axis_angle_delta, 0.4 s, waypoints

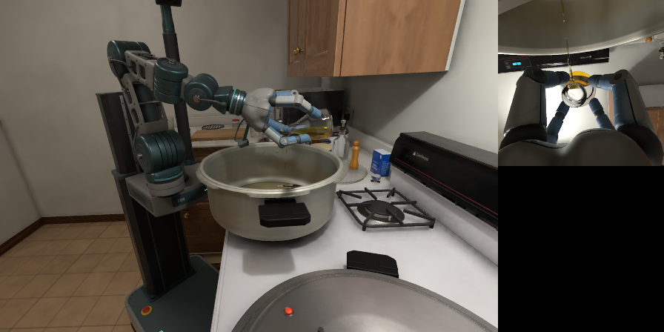R 566 151 1165, 69 65 -32, -26 63 73, 56, tips 0 -40 157, 31 0 157, 0 35 157, -44 0 157. Camera 875 -348 1276, -67 65 -35, 71 71 -5

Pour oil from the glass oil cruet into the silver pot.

position: 0.2 0.2 -0.6; rotation: -0.71 0.70 0.00 8.1; gripper: 4.1; thumb: 0.0 2.3 -0.9; index: -3.2 0.0 -1.7; middle: 0.0 -3.3 -1.6; ring: 3.4 0.0 -1.3
